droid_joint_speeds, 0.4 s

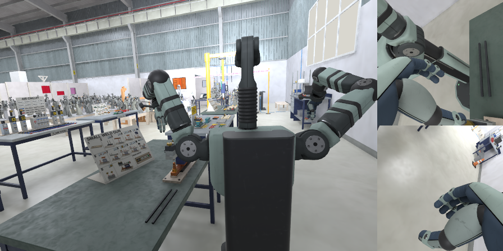R joints 160 53 42 88 74 -13 -51, 507 -407 315, 1 -1 -100, 98 -20 1, 40, tips 12 13 104, 18 66 105, 4 66 105, -10 67 102. L joints 170 22 -29 91 -37 -111 -140, 313 398 315, 1 0 -100, 87 50 0, 62, tips 12 -2 104, 20 -77 105, 5 -77 105, -8 -34 55. Torso joints 719. Base. Camera -652 105 518, 97 15 -19, 14 -99 -6

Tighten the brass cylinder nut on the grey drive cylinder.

[0.00, 0.00, 0.00, 0.01, 0.00, 0.00, 0.01, 0.49, 0.000, 0.000, 0.000, 0.000, 0.000, 0.000, 0.000, 0.000, 0.000, 0.000, 0.000, 0.000, 0.00, -0.36, -0.35, 0.17, 0.57, 0.15, -0.88, 0.23, 0.000, 0.000, 0.000, 0.000, 0.000, 0.000, 0.000, 0.000, 0.000, 0.000, 0.000, 0.000, 0.000, 0.000, 0.000, 0.000]
